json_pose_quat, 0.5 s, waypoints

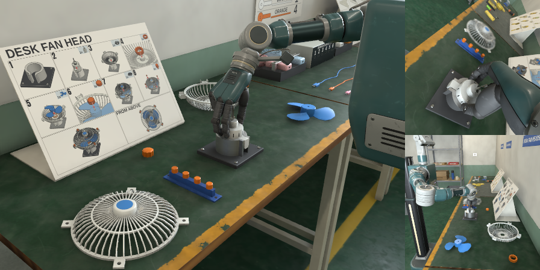R 447 -123 69, -1 0 -100, 2 100 0, 50, tips 16 13 124, 24 78 126, 6 78 125, -10 43 56, -22 42 51. Base. Camera -45 633 478, 55 -72 -43, -79 -62 2
{"arm": {"position": [0.447, -0.123, 0.069], "rotation": [0.003, -0.008, -1.000, 0.002], "gripper": 0.050, "thumb": [0.016, 0.013, 0.124], "index": [0.024, 0.078, 0.126], "middle": [0.006, 0.078, 0.125], "ring": [-0.010, 0.043, 0.056], "little": [-0.022, 0.042, 0.051]}, "base": [0.000, 0.000, 0.000]}

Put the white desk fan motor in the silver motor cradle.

{"arm": {"position": [0.447, -0.123, 0.103], "gripper": 0.067, "thumb": [0.016, 0.004, 0.124], "index": [0.024, 0.088, 0.126], "middle": [0.006, 0.090, 0.126], "ring": [-0.010, 0.041, 0.060], "little": [-0.022, 0.040, 0.055]}}
